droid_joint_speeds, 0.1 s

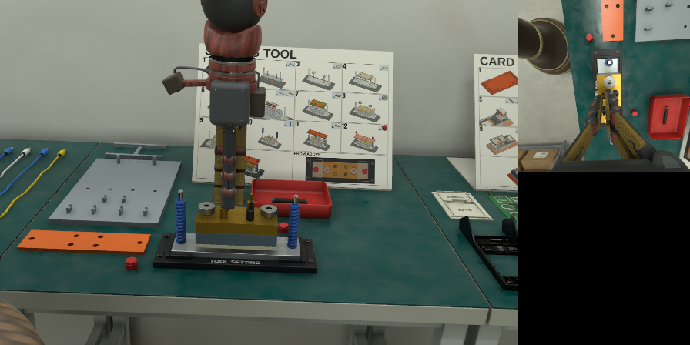R joints 14 17 37 90 1 36 63, 566 -132 914, 0 1 -100, 98 22 0, 3. Torso joints 258. Camera -103 -321 1246, 90 20 -39, 23 -97 4

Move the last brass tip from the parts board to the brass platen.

[0.00, 0.01, 0.00, -0.01, 0.00, 0.01, 0.00, 1.00, 0.000]
